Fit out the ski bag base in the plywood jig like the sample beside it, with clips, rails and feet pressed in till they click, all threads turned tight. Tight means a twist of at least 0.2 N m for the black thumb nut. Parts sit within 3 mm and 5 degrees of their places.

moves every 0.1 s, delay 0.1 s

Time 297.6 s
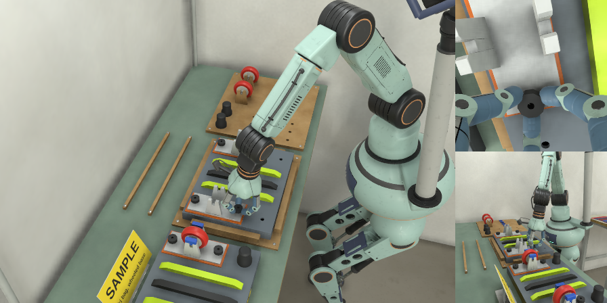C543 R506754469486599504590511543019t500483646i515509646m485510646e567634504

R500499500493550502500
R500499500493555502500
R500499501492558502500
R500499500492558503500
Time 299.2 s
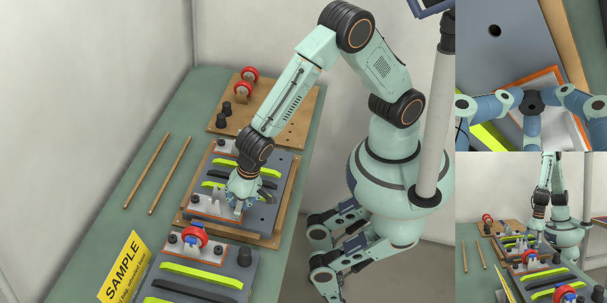C543 R507754469487599504403488480019t500484645i515510646m485510647e567634504

R500500500492557503500
R500500500492557503500
R500499500492558503500
R499499500492557502500
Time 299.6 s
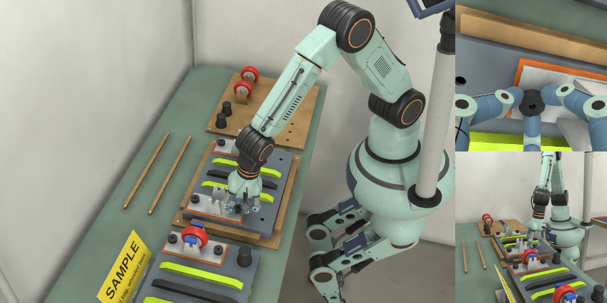C543 R507754469487599503423488562019t500484645i516510646m485510646e567634504

R499500500492557502500
R500499500493557503500
R500499500493558503500i481488488m517485488
R500499500493552503500
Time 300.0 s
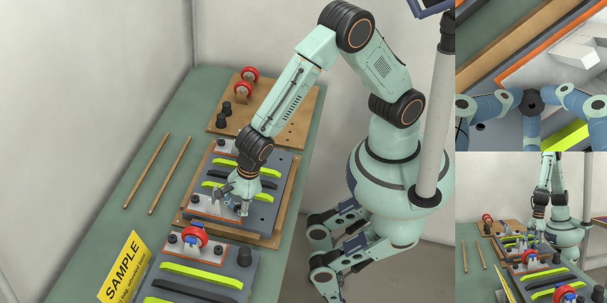C543 R506754469487599503497496600019t500483646i516509646m486509645e567634504

R499499500494543502500
R499499500496529501500
R500499500499513501500m516486489
hold
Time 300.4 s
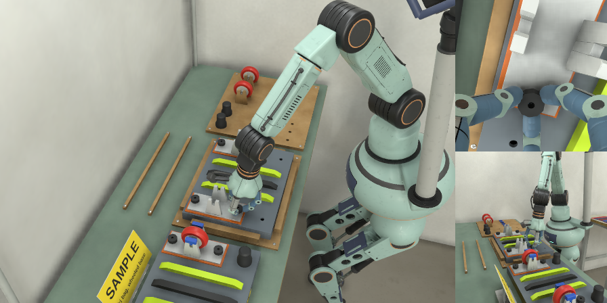C543 R506754469487599503550504586019t500483646i516509646m486509645e566634505

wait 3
R499499500
hold
Rm515485489
hold
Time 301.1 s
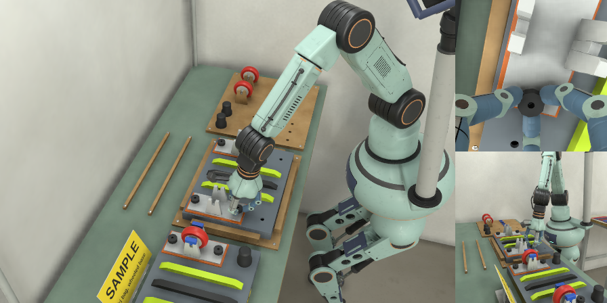C543 R506754469487599504551504586019t500483646i516509646m486509645e567634504

hold
Rt500508497i490494495m508493495
Rt500501500i501500500m501500500
Rt500498500i502501500m499501500
R500499500t500496500i504502500m497502500
